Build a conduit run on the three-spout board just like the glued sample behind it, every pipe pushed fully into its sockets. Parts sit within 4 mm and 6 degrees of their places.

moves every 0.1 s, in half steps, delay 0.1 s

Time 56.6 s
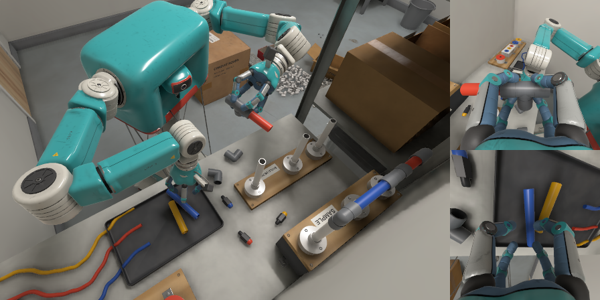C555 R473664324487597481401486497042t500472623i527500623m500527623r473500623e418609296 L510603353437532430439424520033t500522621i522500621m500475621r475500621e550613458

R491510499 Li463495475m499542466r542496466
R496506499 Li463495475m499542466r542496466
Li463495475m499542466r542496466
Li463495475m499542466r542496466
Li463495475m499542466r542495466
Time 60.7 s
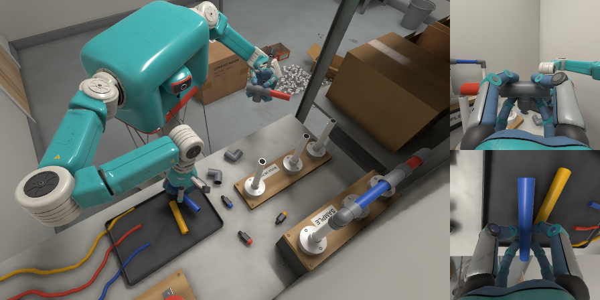C555 R470669325484597482402482493023t500482620i519500622m500518621r481500621e417611296 L527620388467464412441435548033t500522621i522500622m500476621r475500621e539675498

R523430591527488492500 Li463493475r542495466
R529432604532486488500 L499496503i463493475r542495466
R532434607533486483500t500519489i468500479m499470480r530500480 Li463493475r542495466
R534434609530484482500t500522486i465500474m499467476r534500475 Li463493475r542495466
R535434611528484483500t500521487i466500475m499468477r533500476 Li463493475r542495466
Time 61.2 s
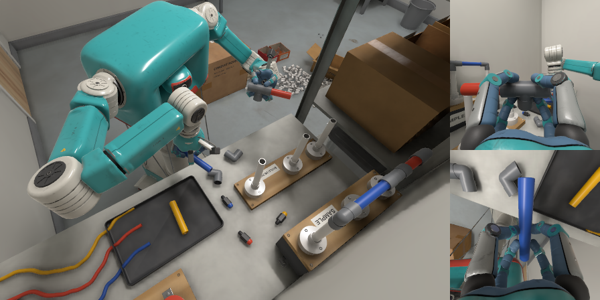C555 R477649351495600506402497478023t500482620i519500622m500518621r481500621e427605298 L528622390470459414441437550033t500522621i522500622m500476621r475500621e535679499

R537434610526484481500t500518490i469500480m499471482r529500481e567480527 Li463493475r542495466
R538434607523484480500t500517490i470500481m499472482r528500482e569478533 Li463493475r542494466
R536434608522486483500m499472482e571476538 Li463493475r542494466
R536436606520486483500m499472482e571476545 Li463493475r542494466
R533444592517488486500m499472482e562480543 Li463493475r542494466
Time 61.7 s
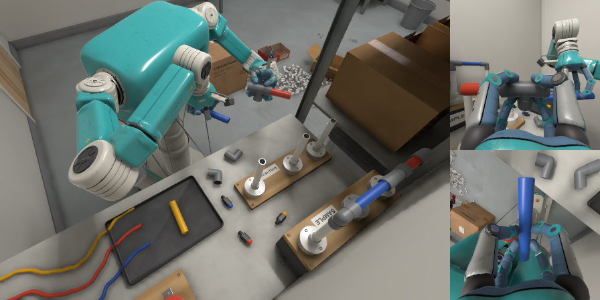C555 R488632381509595529408519466023t500482620i519500622m500519621r481500621e446600306 L528622390470459414441436550033t500522621i522500622m500476621r475500621e535679499

R530452574515490489500m499472482e551484541 Li463493475r542494466
R525464551510494491500m499472482 Li463493475r542494466
R520478529506496494500m499472482 Li463493475r542494466
R516490512m498472482 Li463493475r542494466
R513496500m498472482 Li463493475r542494466
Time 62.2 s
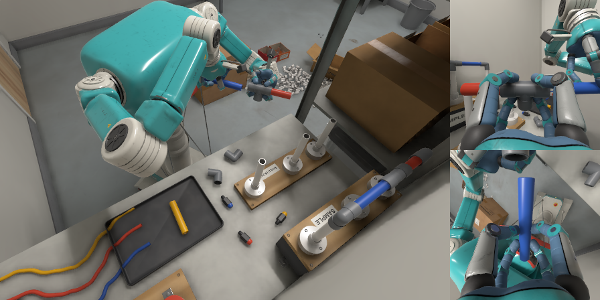C555 R496621399514591540413531461023t500482620i519500622m500519621r481500621e458596315 L528622390470459414441437550033t500522621i522500622m500476621r475500621e535679499

R507498496t500517491m498472483 Lt500475486i463493475r542494466
R504498499m498472483 Li463493475r542494466
Rm498472483 Li463493475r542494466
Ri471500481m498473483r527500483 Li463493475r542494466
Rt500516491m498473483 Li463493474r542494466
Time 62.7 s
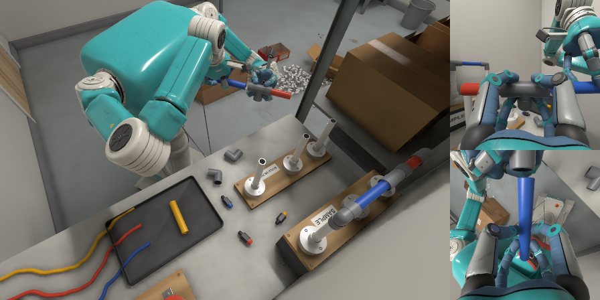C555 R498621399514590541413531461023t500482621i519500622m500519621r481500621e459596316 L528622390470459414441436550033t500522622i522500622m500476621r475500621e535679499

Ri472500482m498474484r526500484 Li463493474r542494466
Rm498474484 Li463493475r542494466
Ri473500483m498475485 Li463493475r542494466
Rt500515492m498475485 Li463493474r542494466
Rm498475485r525499485 Li463493474r542494466
Rm498475485 Li463493474r542494466
R501498502499500498500m497475485 Lt500476486i463493475r542494466
R503498501499498496500m497475485 Li463493475r542494466
R505500503i473499483m497475485r525499485 Li463493474r542494466
R509500501499498498500i473499483m497475485r525499485 Li463493474r542494466
R510498499i473499483m497475485r525499485 Li463493475r542494466
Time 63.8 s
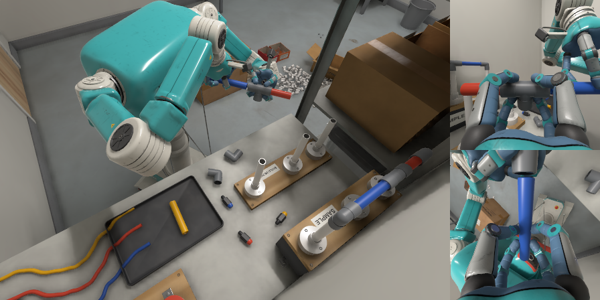C555 R499621399516590540414533460023t500482621i519500622m500519621r481500621e459596316 L528622390470459413441436550033t500522621i522500622m500476621r475500621e535679499

R508498499i473499483m497475485r525499485 Li463493475r542494466
R508498499i473499483m497475485r525499485 Li463493474r542494466
R510498497i473499483m497475485r525499485 Li463493474r542494466
R510496497i473499483m497475485r525499485 Li463493474r542494466
R510496497i473499484m497475485r525499485 Li463493475r542494466
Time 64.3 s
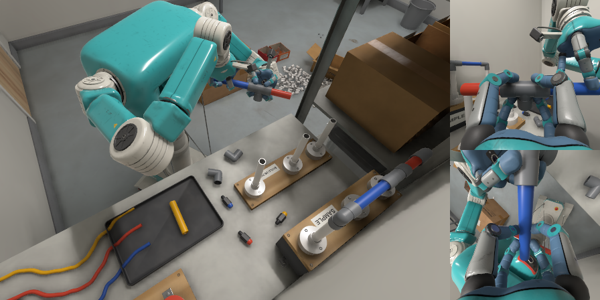C555 R502621398516590540415533460023t500482621i519500622m500519621r481500621e460597317 L528622390470459413441436550033t500522621i522500622m500476621r475500621e535679499

R510496497t499518490i470499480m497472482r528499482 Li463493475r542494466
R510498497t499515492i473499483m497475485r525499485 Li463493474r542494466
R510498497i473499484m497475485r525499485 Li463493474r542494466
R508498498i474499484m497476485r525499485 Li463492474r542494466
R506496498i474499484m497475485r525499485 Li463492475r542494466
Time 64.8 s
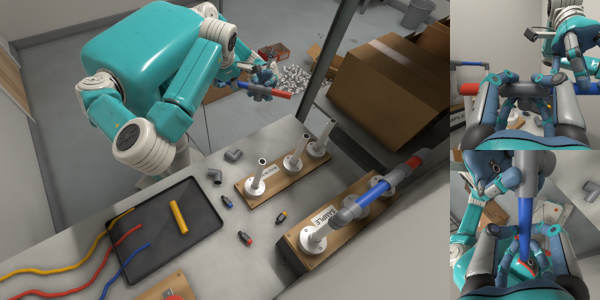C555 R505621397516590540415533460023t500482621i519500622m500519621r481500621e461598317 L528622390471459413441436550033t500522621i522500622m500476621r475500621e535679499

R504496499i474499484m497475485r525499485 Li463492475r542494466
Rt499518490i470499480m497472482r529499481 Li463492474r542494466
R498498501t499520487i467499476m497469478r532499477 Li463492474r542494466
Rt499523485i464499472m497466474r534499474 Li463492474r542494466
Rt499522486i465499473m497466475r534499474 Li463492474r542494466
Rt499523485i464499472m497466474r535499473 Li463492474r542494466
Rt499523485i464499472m497466474r535499473 Li463492474r542494466
Rt500518490i471499481m498472482r528499481 Li463492474r542494466
R498496501t500506497i489500495m499489495r511500495 Li463492474r542494466
Rt500499500i501500500m500501500r499500500 Li463492474r542494466
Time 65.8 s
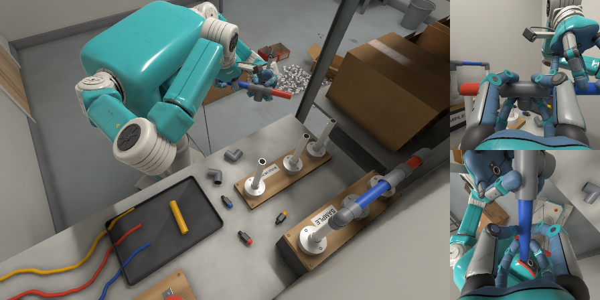C555 R506621397516590540415533459023t500482621i519500622m500518621r481500621e461598317 L528622390471459413441436550033t500522621i522500622m500476621r475500621e535679499

R497496499t500498500i502500500m500502500r498500500 Li463492474r542494466
R497494499t500497500i502500500m500502500r498500500 Li463492474r542494466
R497490497t500497500i503500500m500503500r497500500 Li463492474r542493466
R496484495t500486501i514500500m500514500r487500500 Li463492474r542493466
R494474489500502500500t500476502i523500501m500523501r477500501 Li463492474r542493466
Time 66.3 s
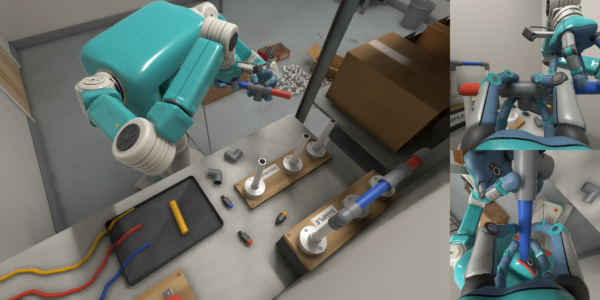C555 R505620396516590540415533460031t500478621i523500622m500522622r477500622e461598317 L528622390470459414441436550033t500522621i522500622m500476621r475500621e535679499

R491466484498506501500t500479501i521500500m500522501r479500501e484478495 Li463492474r542493466
R485466473497520505500i514500500e471472488 Li463492474r542493466
R480470464498536507500t500495500e464472484 Li463492474r542493466
R477482455497554511500e453474477 Li463492474r542493466
R476496451499568515500m500501500e449472478 Li463492474r542493466
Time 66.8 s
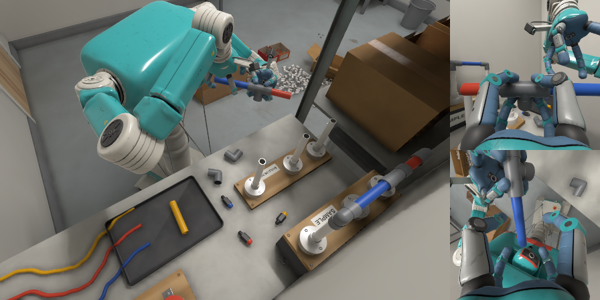C555 R503614391518591538410531469077t500455623i545500623m500545623r455500623e455592315 L528622390470459414441436550033t500522621i522500622m500476621r475500621e535679499

R477510448499580517500e447476479 Li463492474r542493466
R479522448497586518500e451478484 Li463492474r542493466
R484536449498588520500e460486487 Li463492474r542493466
R487544452498586521500e472492490 Li463492474r542493466
R491558452498588521500e483498493 Li463492474r542493466
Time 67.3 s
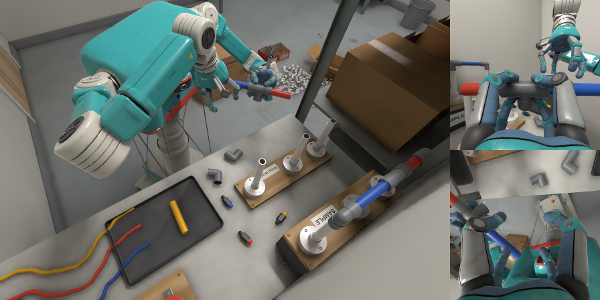C555 R498618376525595519410515541080t500453623i547500623m500547623r454500623e442586310 L528622390470459414441436550033t500522621i522500622m500476621r475500621e535679499

R495566458498588521500e494502495 Li463492474r542493466
R499574458498588521500 Li463492474r542493466
R502576460496588520500 Li463492474r542493466
R502578461495588518500 Li463492474r542493466
R504576461495588516500 Li463492474r542493466
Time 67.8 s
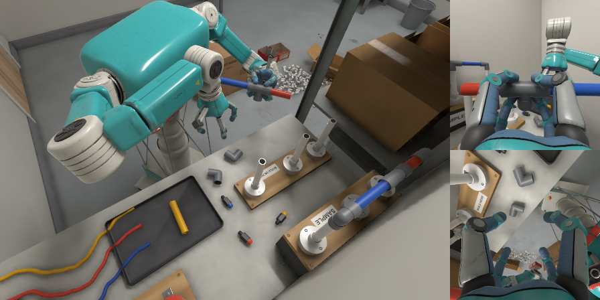C555 R497636363513599502467503594080t500453623i547500623m500547623r454500623e441588309 L528622390470459413441436550033t500522621i522500622m500476621r475500621e535679499

R504574459496588514500e515518500 Li463492474r542493466
R506568458495588512500e512518498 Li463492474r542493466
R504560461495584510500e510518497 Li463492474r542493466
R502554461494578508500 Li463492474r542493466
R500544468495562504500 Li463492474r542493466
